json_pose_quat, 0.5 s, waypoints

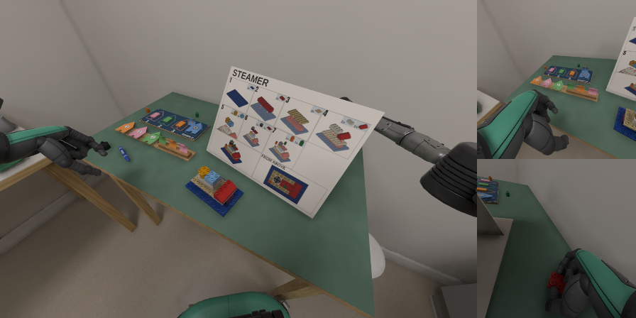R 688 -329 -1, -8 34 -94, 97 23 -1, 16, tips 18 25 107, 18 67 108, 6 44 68, -10 40 60, -21 40 54. L 476 272 147, 8 -44 -89, -98 -18 0, 29, tips 15 -16 125, 15 -78 125, 6 -43 74, -10 -41 66, -21 -39 59. Base. Head -8 34. Camera 183 -12 431, 68 -11 -73, -13 -99 3
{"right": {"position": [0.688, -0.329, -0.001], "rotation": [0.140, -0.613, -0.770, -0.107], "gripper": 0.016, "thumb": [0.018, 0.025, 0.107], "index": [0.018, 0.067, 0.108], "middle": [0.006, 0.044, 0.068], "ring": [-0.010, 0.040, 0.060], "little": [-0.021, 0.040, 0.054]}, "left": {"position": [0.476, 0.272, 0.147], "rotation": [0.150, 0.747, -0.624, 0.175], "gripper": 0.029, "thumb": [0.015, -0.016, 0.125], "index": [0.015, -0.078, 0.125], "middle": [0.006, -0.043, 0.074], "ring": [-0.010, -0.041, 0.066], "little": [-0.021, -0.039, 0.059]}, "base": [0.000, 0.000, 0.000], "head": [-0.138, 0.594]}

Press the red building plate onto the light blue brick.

{"right": {"position": [0.687, -0.329, 0.062], "gripper": 0.001, "thumb": [0.017, 0.027, 0.106], "index": [0.018, 0.062, 0.107], "middle": [0.006, 0.044, 0.067], "ring": [-0.010, 0.042, 0.059], "little": [-0.021, 0.041, 0.053]}, "left": {"position": [0.476, 0.272, 0.146], "index": [0.015, -0.077, 0.125], "ring": [-0.010, -0.041, 0.065]}}
